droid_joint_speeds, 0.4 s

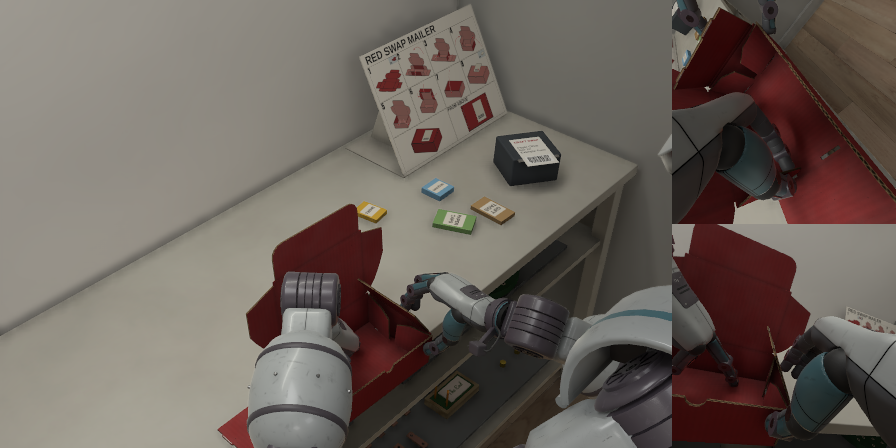R joints 24 19 -33 133 -30 -70 60, 591 -70 86, 51 12 -85, 84 -30 46, 63, tips 21 15 153, 29 99 155, 6 98 155. L joints 63 36 -47 108 53 -80 -46, 671 122 31, 28 31 -91, -4 95 31, 65, tips 18 -33 155, 29 -51 145, 3 -185 131. Torso joints 444. Base. Camera -90 835 1154, 56 -57 -60, -71 -70 0

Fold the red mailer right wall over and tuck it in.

[0.29, 0.02, -0.08, -0.06, 0.39, -0.44, -0.49, 0.59, 0.000, 0.004, -0.001, 0.000, 0.000, 0.000, 0.000, 0.000, 0.000, 0.00, 0.00, 0.00, 0.00, 0.00, 0.00, 0.00, 0.58, 0.000, 0.000, 0.000, 0.000, 0.000, 0.000, 0.000, 0.000, 0.000, 0.000, 0.000, 0.000, 0.000]
